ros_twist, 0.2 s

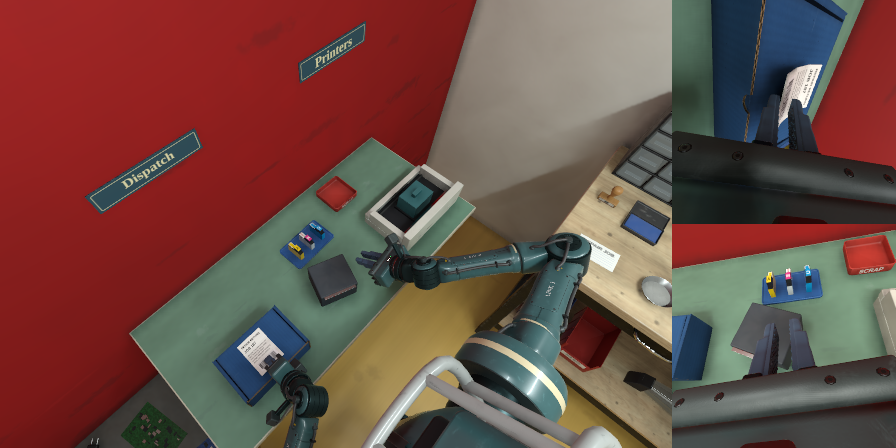R 455 -319 191, 81 9 -58, 11 -99 1, 14. L 456 36 106, 74 -1 -67, 67 0 74, 12. Base. Camera 192 82 1141, 35 -39 -85, -73 -68 0

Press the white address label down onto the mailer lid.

right_twist: {linear: {x: 0.000, y: 0.000, z: 0.000}, angular: {x: 0.00, y: 0.00, z: 0.00}}
right_gripper: {position: 0.014}
left_twist: {linear: {x: -0.049, y: 0.000, z: 0.018}, angular: {x: 0.00, y: 0.00, z: 0.00}}
left_gripper: {position: 0.012}
cmd_vel: {linear: {x: 0.000, y: 0.000}, angular: {z: 0.00}}
